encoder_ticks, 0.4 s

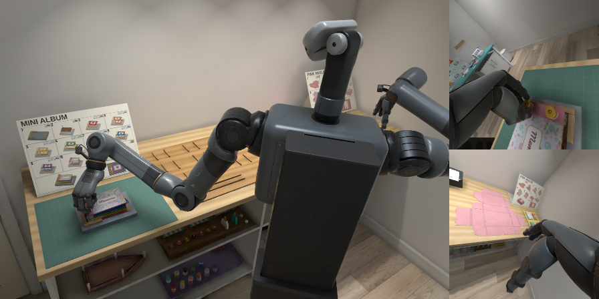R joints 27 79 -12 130 65 -82 50, 538 -282 338, 0 0 -100, 100 0 0, 96, tips 17 -13 122, 29 106 123, 6 107 125, -18 107 121. L joints -3 21 73 86 -29 -112 94, 8 698 84, 0 0 -100, 100 -1 0, 15, tips 17 -29 123, 25 -62 125, 6 -59 125, -13 -40 67. Torso joints 719. Base. Camera -700 115 847, 84 15 -52, 21 -97 7
2355,2952,1912,3525,2783,1119,2614,96,17,-13,122,29,106,123,6,107,125,-18,107,121,2016,2287,2878,3028,1715,769,3122,15,17,-29,123,25,-62,125,6,-59,125,-13,-40,67,719,0,0,2048

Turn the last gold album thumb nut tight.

2353,2952,1913,3525,2783,1120,2613,96,17,-13,122,29,106,124,6,107,125,-18,107,121,2012,2272,2878,3047,1712,789,3087,0,19,-49,118,24,-50,121,6,-51,120,-13,-40,63,719,0,0,2048
